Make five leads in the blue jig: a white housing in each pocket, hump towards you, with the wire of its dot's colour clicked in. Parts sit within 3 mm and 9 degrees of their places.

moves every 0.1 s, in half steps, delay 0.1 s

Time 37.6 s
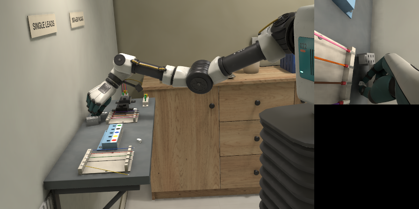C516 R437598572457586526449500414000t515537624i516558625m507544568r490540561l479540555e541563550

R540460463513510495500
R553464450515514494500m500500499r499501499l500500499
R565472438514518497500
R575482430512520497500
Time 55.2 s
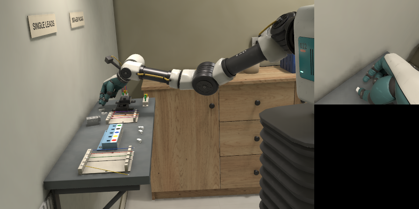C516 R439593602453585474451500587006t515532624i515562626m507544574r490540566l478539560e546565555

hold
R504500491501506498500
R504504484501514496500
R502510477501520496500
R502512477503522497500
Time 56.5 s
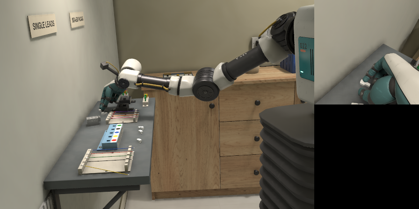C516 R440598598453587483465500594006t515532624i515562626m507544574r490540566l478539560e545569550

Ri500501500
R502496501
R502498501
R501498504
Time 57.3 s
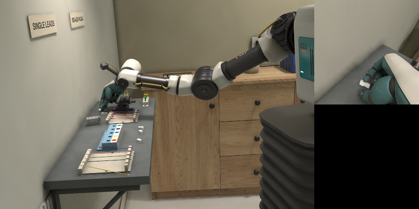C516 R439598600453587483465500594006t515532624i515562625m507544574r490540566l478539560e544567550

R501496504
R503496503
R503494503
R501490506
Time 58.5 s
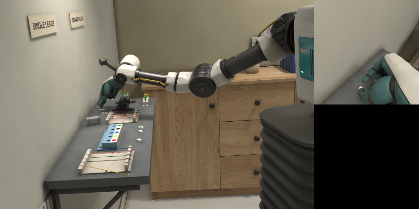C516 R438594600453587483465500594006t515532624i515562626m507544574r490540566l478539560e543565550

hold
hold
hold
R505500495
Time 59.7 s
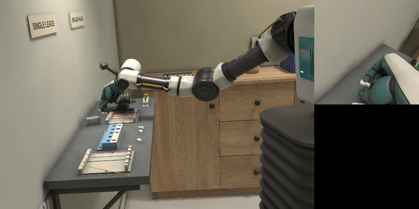C516 R439598598453587483466500594006t515532624i515562626m507544574r490540566l478539560e545569549

hold
R502498500i500500499
hold
R502498500
R502498501i499501500
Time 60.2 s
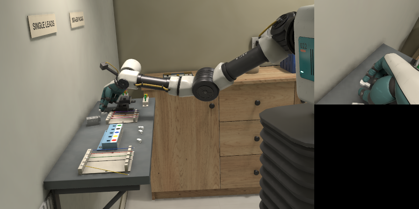C516 R439598598453587483466500594005t515532624i516561625m507544574r490540566l478539560e545568549

Ri499502501
R503498503
R503496503
R501496504i500499500
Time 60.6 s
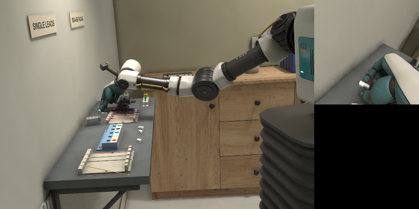C516 R439599599453587483466500594006t515532624i515563626m507544574r490540566l478539560e544568549

R501496504
hold
R502496501
R503498503
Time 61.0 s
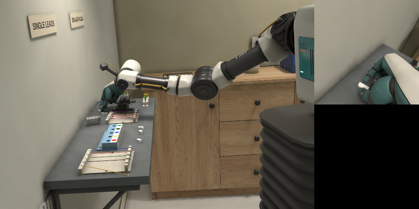C516 R439599599453587483465500594006t515532624i515562626m507544574r490540566l478539560e544567549

hold
R504496499
hold
hold
hold
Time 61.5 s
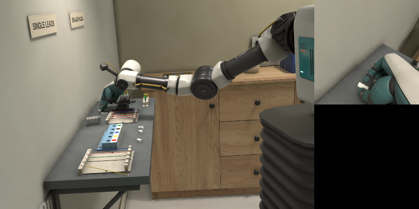C516 R439599600453587483466500594006t515532624i515562626m507544574r490540566l478539560e544567549

R504492499t500491500i500508500
R504488499
R503480497503494497500
R503474495511486493500
R503472495523472486500
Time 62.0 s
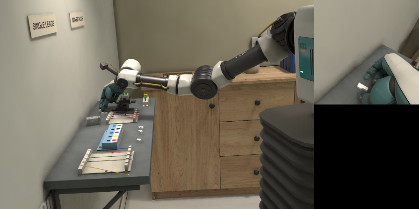C516 R439597600455587483463499593018t515523624i515570626m507544574r490540566l478539560e543566550

R502476493536458481500
R500482492547442474500
R501488489554432468500
R501492487557428465500
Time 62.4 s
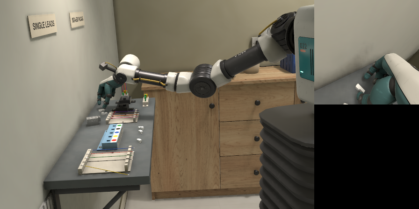C516 R439594599472596495435485575019t515523624i515570626m507544574r490540566l478539560e542564549

R501492487558428467500
R501494487558428467500
R501496489558428467500
R500496490556432469500
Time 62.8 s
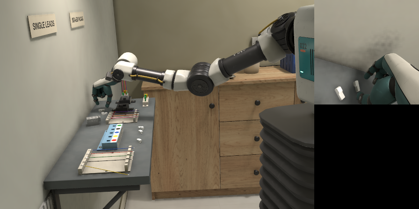C516 R440594599490596525405483527019t515523624i515570626m507544574r490540566l478539560e540563548

R500496492549440473500
R503496495536456479500
R503496497523472486500
R503496497513484493500
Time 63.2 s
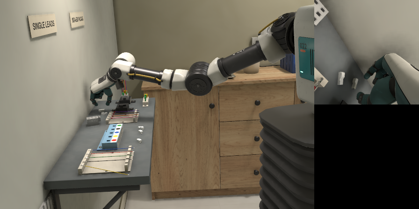C516 R439594599492587549401498488019t515523624i515570626m507544574r490540566l478539560e539562546

hold
hold
hold
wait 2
R504494499
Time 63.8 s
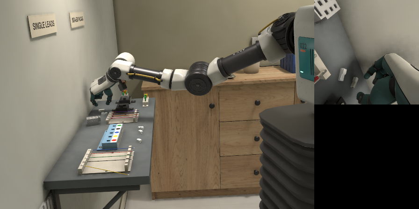C516 R439593599491585552401500483019t515523624i515570626m507544574r490540566l478539560e539562546

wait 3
R501500498
R499506496
R499514494
R499520496
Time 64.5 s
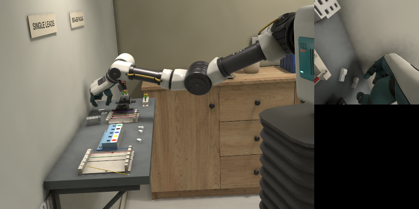C516 R439595599491585552401500483019t515523624i515570626m507544574r490540566l478539560e538562545

R501520498
R501516498
R503508497
R503504497
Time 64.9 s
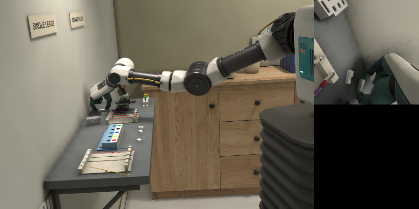C516 R438599598491585552401500483019t515523624i515570626m507544574r490540566l478539560e538562545

R504498499
R504498499500502500500
hold
Ri499501500
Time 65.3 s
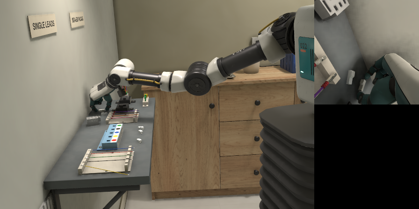C516 R438600598491585552401500484019t515523624i515570626m507544574r490540566l478539560e537562544

hold
R504496499500500502500t500506500i500495500
R506496499499500504500t500505500
R506496499500500506500t501505500i501494500
Rt501505500i500494500
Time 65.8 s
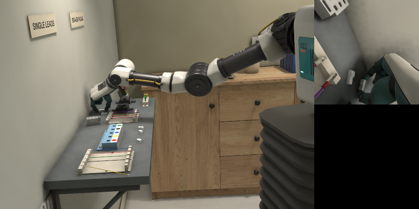C516 R438599598490585552401498484012t514527624i515566626m507544574r490540566l478539560e539563545

Rt501500500i500498500
R501498498t501505499i500495499m500500499r500500499l501501499
Rt501506498i501494498m500500497r500500497l501500497
Rt502508498i501493498l501500497
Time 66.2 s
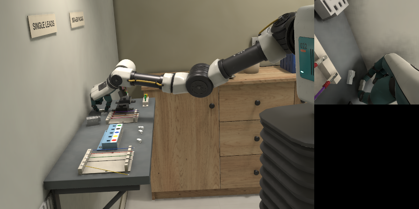C516 R438600598489585552401497484011t513527624i515564626m507544573r490540565l479539559e539564545

Rm500500497r500500497
Rm500500497r500500497l500500498
Rm500500497l500501498
Rt502507499m500500497r500501498
R503494497t502506499i501495499l500501499
R504490499
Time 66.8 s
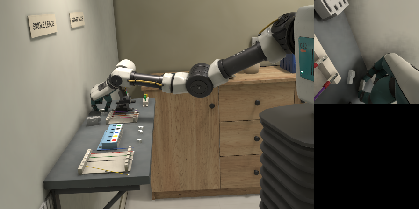C516 R438600598489585552401497484011t514527624i515563626m507544567r490541560l479540555e539564545

R504486499i500496499m500500501
R504482499t501505499r499500501
R503482497l500500501
Rm499500501r500500501
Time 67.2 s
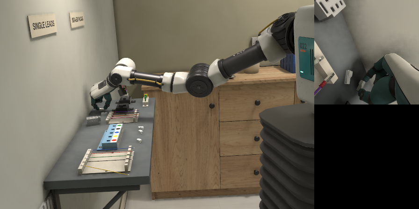C516 R438598598489585552401497484005t515532624i516560625m507544568r490541561l478540555e539564546

R502490500i500499500r500500501
Rm500500501
R503492497t500501501i500498501m500500506r500499505l501499504
Rt500502501i500497501
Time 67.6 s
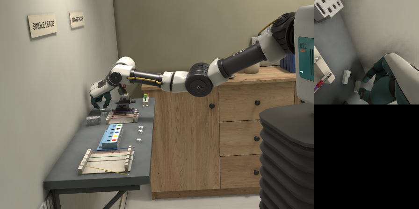C516 R438597598489585552401497484004t515533624i516560625m506543570r490540563l478540557e539563546

Rt500503501i500496500
Rt500504500i501494500
Rt500505500i501494500
R503494497t500497500i500501500
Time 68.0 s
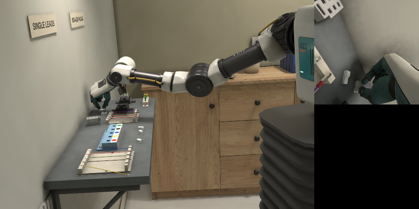C516 R438597598489585552401497484000t515537624i516554626m506544574r490540566l479539559e539563546

R503490495495506503500i499508499
R504484493487516505500
R507478488475532508500
R510474481466544511500
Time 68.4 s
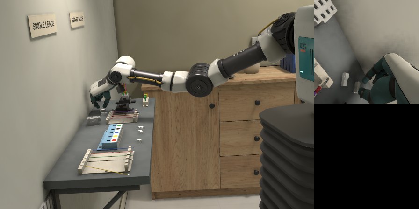C516 R439595597492589546400493495005t515533624i516561625m506544574r490540566l479539559e539563546

R512478474456558515500
R516484473451568516500
R518490473449572517500
R518492473449574517500
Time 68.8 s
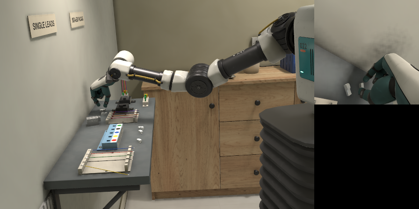C516 R441593591495598517409489540005t515532624i516561625m506544574r490540566l479539559e539564545

R516494473454570515500
R513494476460564514500
R510494483471548509500
R507494488481532507500
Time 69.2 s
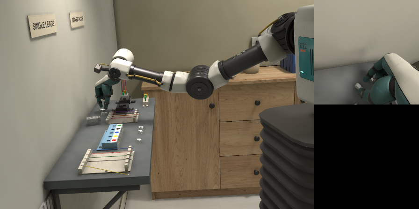C516 R443593586488599493435497576005t515532624i516561625m506544574r490540566l479539559e539565543

R506494492491516504500
hold
R504496499500502500500
hold
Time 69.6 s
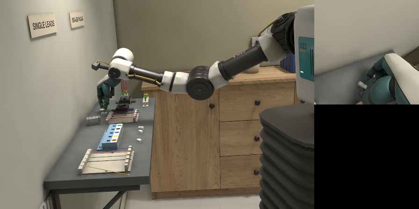C516 R443592585486598490441500581005t515532624i516561625m506544574r490540566l479539559e539565543

R501496498500500500500
hold
hold
R502500501
R499504504
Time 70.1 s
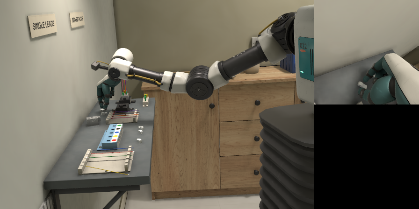C516 R443593585486598490441500581005t515532624i516561625m506544574r490540566l479539559e539565543

R496514509
R494520510
R496524507
R499518502
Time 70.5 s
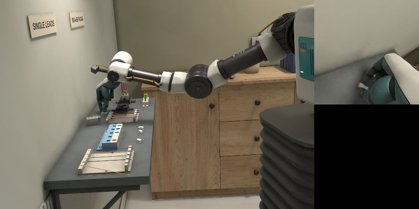C516 R442597587486599490441500581005t515532624i516561625m506544574r490540566l479539559e538564542

R502512500
hold
R503500497
hold
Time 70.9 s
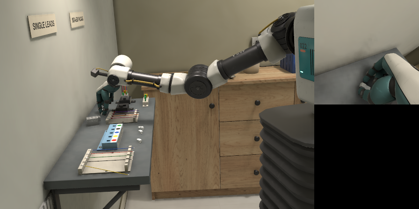C516 R441599588486598490441500581005t515532624i516561625m506544574r490540566l479539559e538564542

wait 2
Rt500505500i500496500
R504498499
Rt500506500i501496500
Rt500505500i501495500
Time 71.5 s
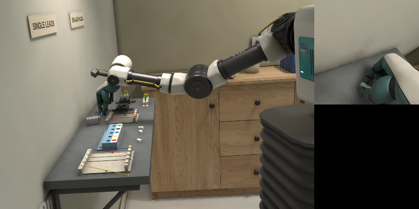C516 R442599587486598490441500581000t515536625i516558625m506544574r490540566l479539559e538564542

Rt500502499i500499499
Rt500506498i500495498m500500498r500501498l500500499
Rm500500497r500500497l500500497
Rt500507498i501495499m500500497r500500497
